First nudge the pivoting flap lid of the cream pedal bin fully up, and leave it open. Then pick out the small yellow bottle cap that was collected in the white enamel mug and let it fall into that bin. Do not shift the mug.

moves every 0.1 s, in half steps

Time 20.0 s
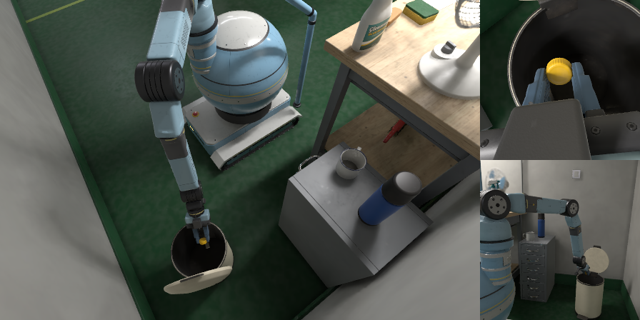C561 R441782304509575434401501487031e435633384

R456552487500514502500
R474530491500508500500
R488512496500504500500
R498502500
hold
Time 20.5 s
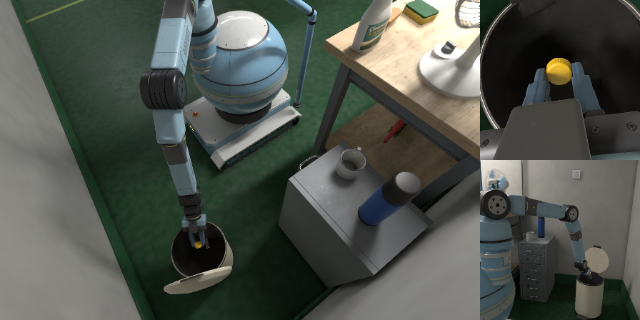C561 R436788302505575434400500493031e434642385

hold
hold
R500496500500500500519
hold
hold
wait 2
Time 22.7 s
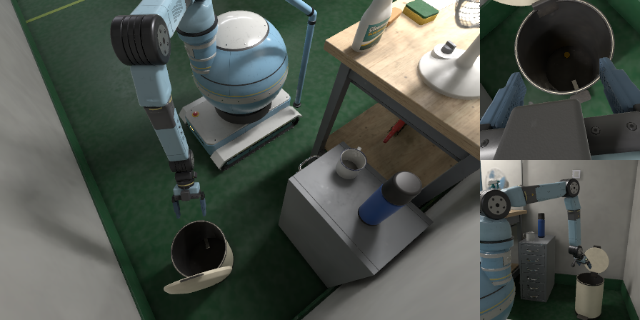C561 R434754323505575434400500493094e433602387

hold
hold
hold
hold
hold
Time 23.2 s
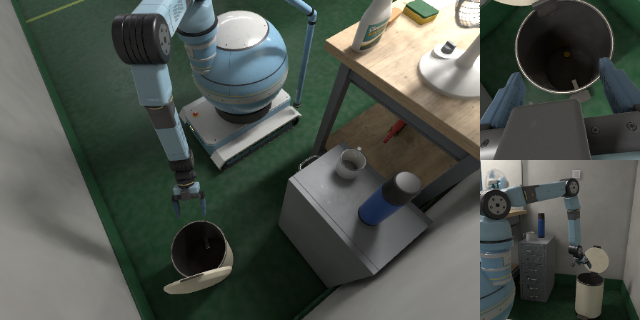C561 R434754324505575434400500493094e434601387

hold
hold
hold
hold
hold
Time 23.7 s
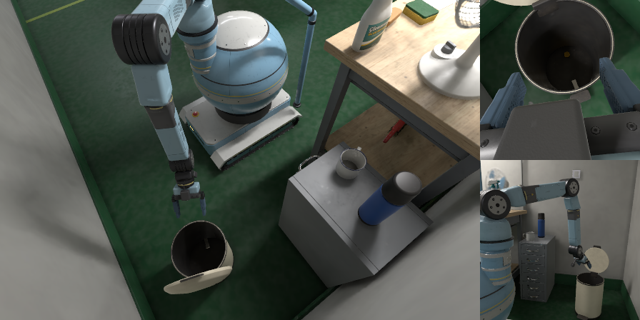C561 R434754324505575434400500493094e434601387

done
